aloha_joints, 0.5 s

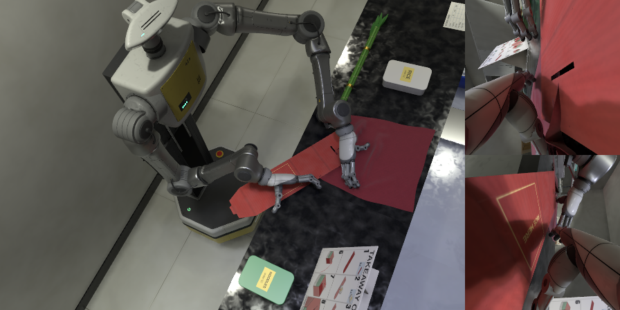R joints 6 4 -26 119 -15 -64 -39, 604 -156 4, 62 -44 -65, 62 79 6, 104, tips 6 -39 114, 25 143 111, 7 143 112, -12 143 108. L joints 63 42 -88 86 11 -15 15, 768 64 -4, 71 2 -71, -9 99 -6, 104, tips 6 39 115, 25 -143 112, 7 -143 112, -11 -143 108. Torso joints 903. Base. Camera 846 -623 1451, -34 33 -88, 88 45 -17
[1.096, 0.740, -1.529, 1.496, 0.200, -0.269, 0.261, 1.00, 0.006, 0.039, 0.115, 0.025, -0.143, 0.112, 0.007, -0.143, 0.112, -0.011, -0.143, 0.108, 0.105, 0.068, -0.448, 2.072, -0.263, -1.122, -0.675, 1.00, 0.006, -0.039, 0.114, 0.025, 0.143, 0.111, 0.007, 0.143, 0.112, -0.012, 0.143, 0.108, 0.903, 0.000, 0.000, 0.000]

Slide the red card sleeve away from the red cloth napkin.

[1.089, 0.733, -1.531, 1.478, 0.197, -0.263, 0.256, 1.00, 0.006, 0.037, 0.115, 0.031, -0.138, 0.115, 0.007, -0.142, 0.112, -0.011, -0.143, 0.108, 0.106, 0.106, -0.481, 2.048, -0.286, -1.096, -0.615, 1.00, 0.006, -0.040, 0.114, 0.025, 0.143, 0.112, 0.007, 0.143, 0.113, -0.011, 0.143, 0.108, 0.903, 0.000, 0.000, 0.000]
